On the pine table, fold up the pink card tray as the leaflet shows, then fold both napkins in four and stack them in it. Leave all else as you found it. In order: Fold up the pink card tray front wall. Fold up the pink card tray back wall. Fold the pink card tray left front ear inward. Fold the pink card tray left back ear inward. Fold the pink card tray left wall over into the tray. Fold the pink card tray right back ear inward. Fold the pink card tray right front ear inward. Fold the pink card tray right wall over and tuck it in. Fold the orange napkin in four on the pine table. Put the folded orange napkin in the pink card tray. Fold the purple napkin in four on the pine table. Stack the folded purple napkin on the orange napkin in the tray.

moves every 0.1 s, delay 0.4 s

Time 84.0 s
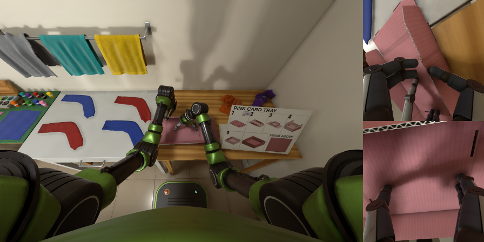C557 R508689356501600501600499502126t500424645i512574646m488574647e547653275 L476681373480593469551537578020t500519626i512483628m488483628e457643295 E500557

L501510490t500495499i500503499m500503499
L501511489t500494499i500503499m500503499
L501513488t500494499i500503500
L501515487i500502500m500502500
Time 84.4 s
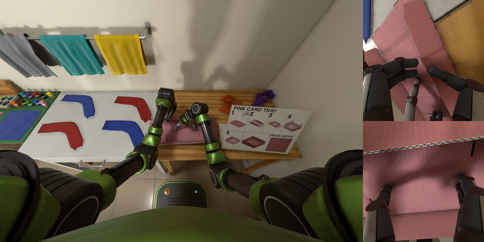C557 R508689356501600501600499502126t500424645i512574646m488574647e547653275 L476683370480593469551537578018t500519627i512484629m488484629e457644293 E500557

Rt500510503 L500516489t500505505i500495502m500496502
Rm500496501 L500516488t500507507
L500516488t500508509i500494503
Lt500509510
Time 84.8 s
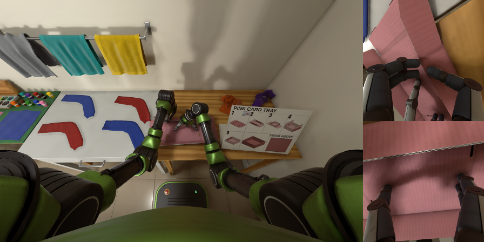C557 R508689356501600501600499502126t500424646i512574647m488574646e547653275 L476685369480593470551536578011t500515625i512487628m488486628e456645291 E500557

Lt500511511
Lt500512511
Rt500510504 Lt500514512i500501500
Lt500515512
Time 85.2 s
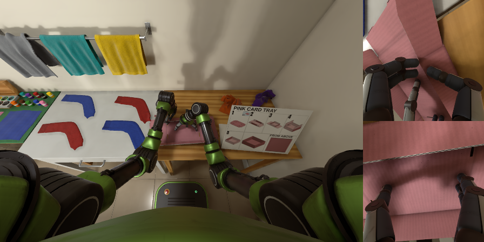C557 R508689356501600501600499502126t500425645i512574647m488574646e547653275 L477686369481594471551535579014t500514624i512482630m488483630e456646290 E500557

Rm500495502 L499512490t500516513
L499505492t500517513
L500498495
Rt500510504 L500493498
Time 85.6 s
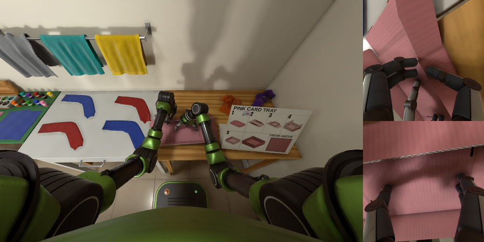C557 R508689356501600501600499502126t500425645i512574647m488574646e547653275 L477686369481594471551535579015t500514625i512482631m488483630e456646290 E500557

Ri500495501 L500489505t500515508
Ri500495502m500495503 L499486513
L497483520t500508502
Ri500495502 L496481524t500502500
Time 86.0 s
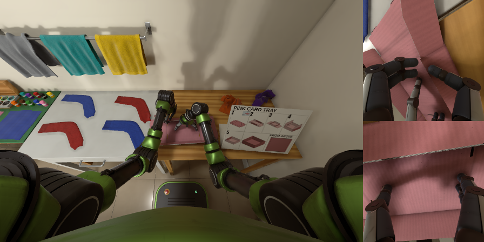C557 R508689356501600501600499502126t500425645i512574647m488575646e547653275 L476683369481593470551536578020t500519632i512482631m488483630e456645291 E500557

L492480524501502499500t500498498
Rt500511504m500495502 L486481523504505497500t500494496
L480481521507507495500t500492495
L476482520509509494500t500492495
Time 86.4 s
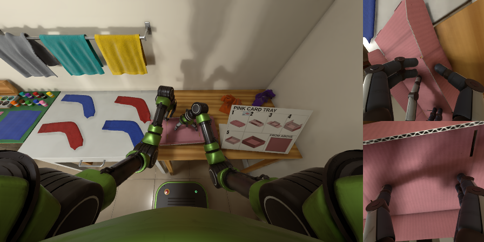C557 R508689356501600501600499502126t500424645i512574647m488574647e547652275 L476678373480593469551537577032t500532637i512482631m488483630e457642297 E500557

L479485517508508495500t500493496
L486490511
hold
Rm500495501
